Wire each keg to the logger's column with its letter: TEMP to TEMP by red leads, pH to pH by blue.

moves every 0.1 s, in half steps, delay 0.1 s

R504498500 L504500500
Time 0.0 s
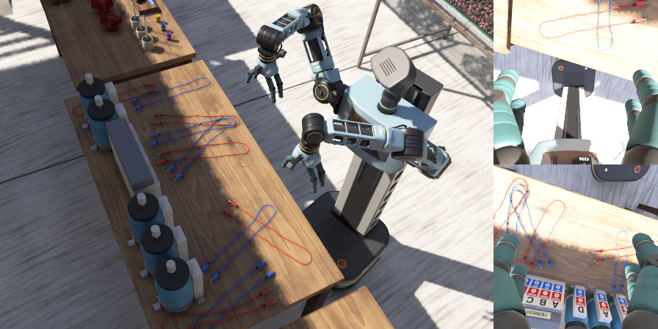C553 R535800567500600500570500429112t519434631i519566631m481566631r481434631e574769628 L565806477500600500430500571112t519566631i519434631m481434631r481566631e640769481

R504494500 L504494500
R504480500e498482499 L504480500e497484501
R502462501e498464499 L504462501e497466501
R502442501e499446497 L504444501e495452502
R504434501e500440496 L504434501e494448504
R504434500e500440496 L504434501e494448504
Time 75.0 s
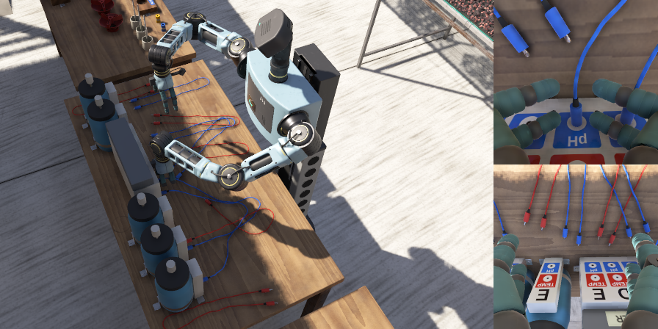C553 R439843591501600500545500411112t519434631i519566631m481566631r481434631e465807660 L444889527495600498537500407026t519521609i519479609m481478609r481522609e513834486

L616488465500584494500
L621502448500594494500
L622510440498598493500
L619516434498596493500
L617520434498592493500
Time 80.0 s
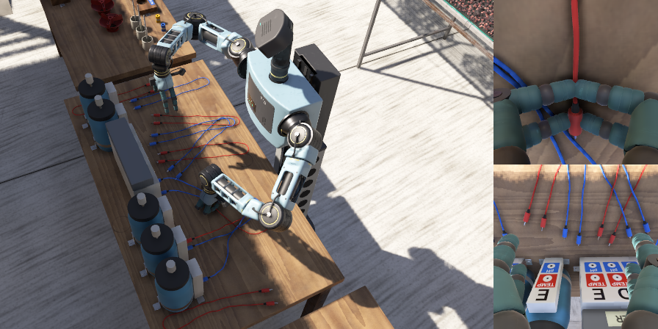C553 R439843591500600500545500411112t519434631i519566631m481566631r481434631e465807660 L489904504500600500433500426000t519504607i519494607m481488607r481511607e545836455

L440430533501418503500
L430432537501398503500
L422436541500386504500
L418438541500380504500
L416444541500386504500
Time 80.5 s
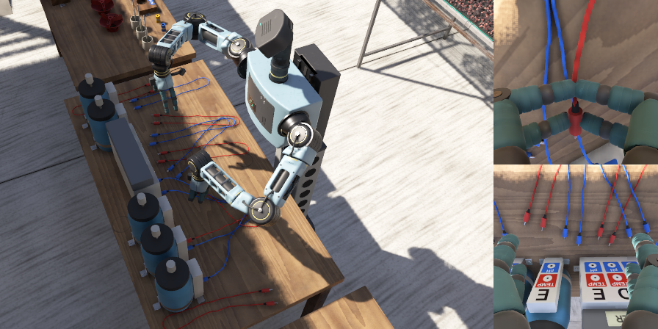C553 R439843591500600500545500411112t519434631i519566631m481566631r481434631e465807660 L476891511499600500487500401000t519504607i519494607m481488607r481511607e533838463

L418450535500398504500
L423462528499422504500
L429474518499452502500
L445486509499476502500
hold
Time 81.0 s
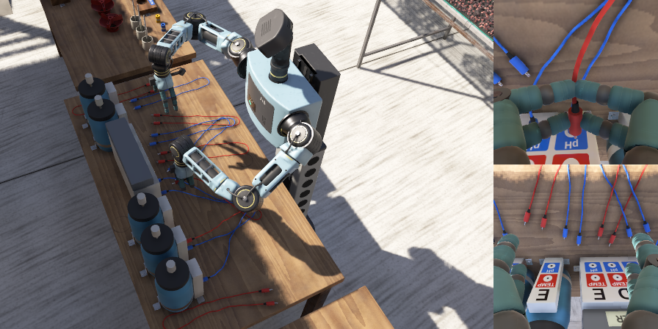C553 R439843591500600500545500411112t519434631i519566631m481566631r481434631e465807660 L459883517498600498544499410000t519504607i519494607m481488607r481511607e521837474

L487498499
hold
hold
hold
hold
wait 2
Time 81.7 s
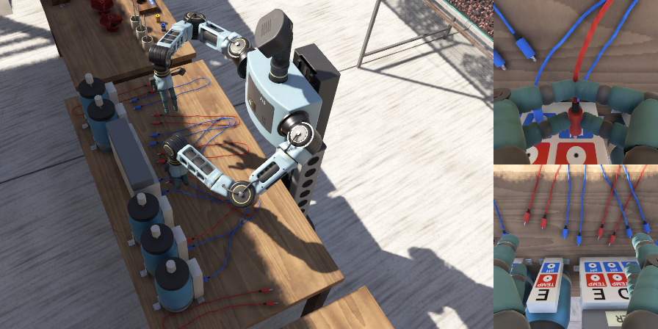C553 R439843591500600500545500411112t519434631i519566631m481566631r481434631e465807660 L456882518497600498546500411000t519504607i519494607m481488607r481511607e520836475

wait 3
L487496489
L471494480503500499500
L464494478503500497500
L467494479
L474496484
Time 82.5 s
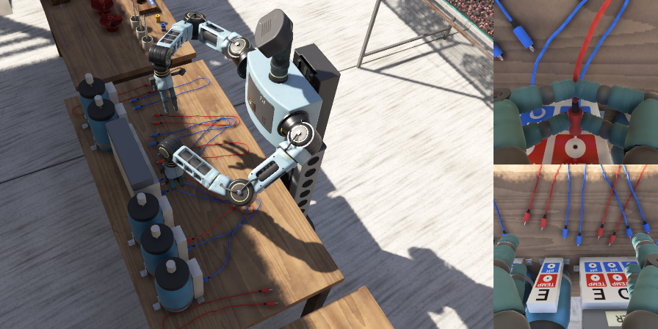C553 R439843591500600500545500411112t519434631i519566631m481566631r481434631e465807660 L451882515499600499546500411000t519504607i519494607m481488607r481511607e518834476

L480496486
L483498489
L483498489
L477498487
L474498484
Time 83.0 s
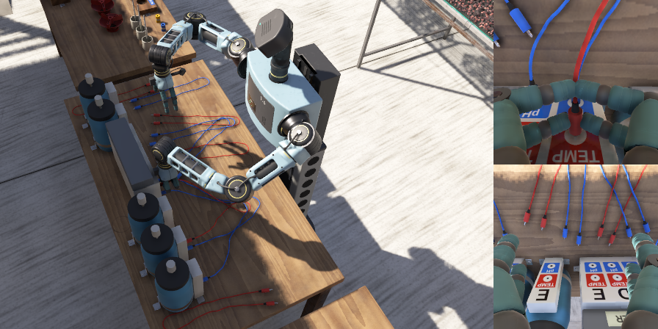C553 R440843591500600500545500411112t519434631i519566631m481566631r481434631e465807660 L447882513499600500545500411000t519504607i519494607m481488607r481511607e516832478

L478498485
hold
L497498497
L506498500
L508498501
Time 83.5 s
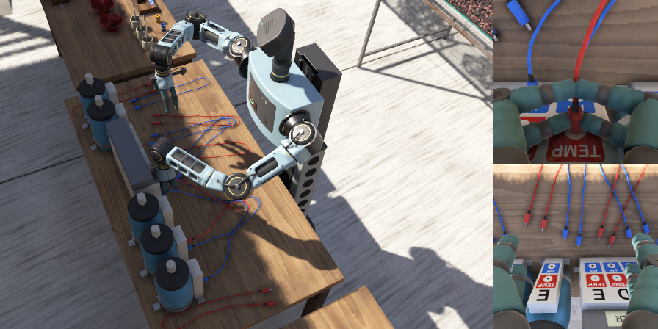C553 R440843591500600500545500411112t519434631i519566631m481566631r481434631e465807660 L446882512498600499546500411000t519504607i519494607m481489607r481511607e515832479

L508498501
hold
hold
hold
hold
L503498499t500490491i500515485m500517485r500484486
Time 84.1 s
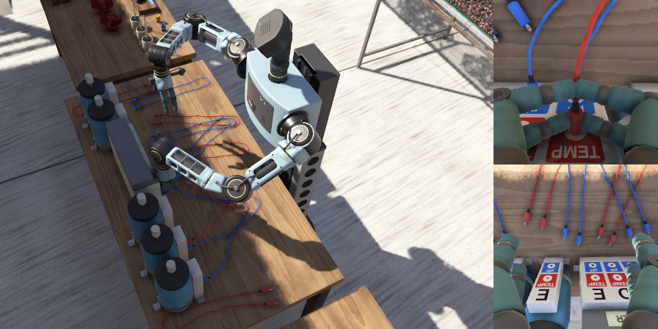C553 R439843591501600500545500411112t519434631i519566631m481566631r481434631e465807660 L446882512499600500546500411000t519504607i519494607m481489607r481511607e516832478

L499498497t500500497i500504494m500508494r500493494
L501498498t500512501i500490500m500495500r500505500
Lt500516502i500485502m500491502r500510502
L503498499t500517503i500483503m500490502r500510503
L504492500t500509501i500489502m500492502r500508502
L517466506t500503501i500496501m500497501r500503501
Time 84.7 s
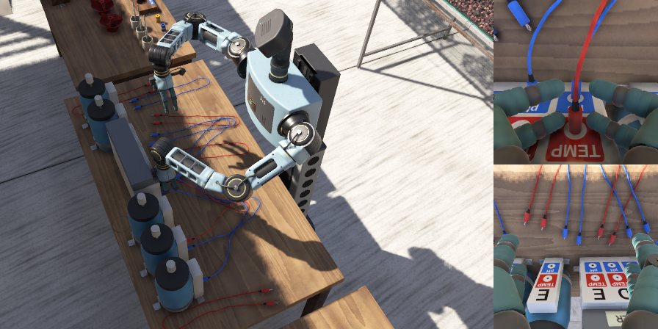C553 R439843591501600500545500411112t519434631i519566631m481566631r481434631e465807660 L446881512499600500546500411027t519522609i519479609m481479609r481521609e516832478

L530442516t500499500
L545442534500506500500
L550458549500518500500
L542482552499546497500
L528496545499574497500
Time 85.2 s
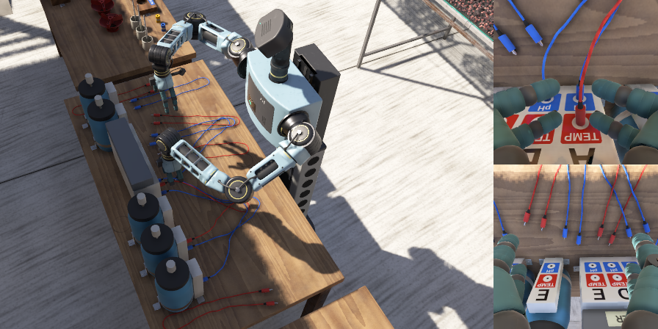C553 R440843591500600500545500411112t519434631i519566631m481566631r481434631e465807660 L453873519498600499537500407026t519521609i519479609m481479609r481522609e516831476

L514506535499602497500
L509508531501620498500
L506510528501630498500
L507508526500634500500
L505510526500636500500
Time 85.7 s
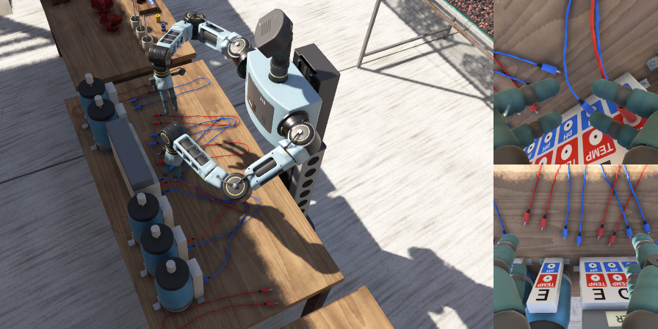C553 R439843591501600500545500411112t519434631i519566631m481566631r481434631e465807660 L455874525499600500460499408026t519521609i519479609m481479609r481522609e514828477

L503508525500636500500
L504508523501636498500
L502508522501636498500
L504510523500636500500
L502508522502636501500
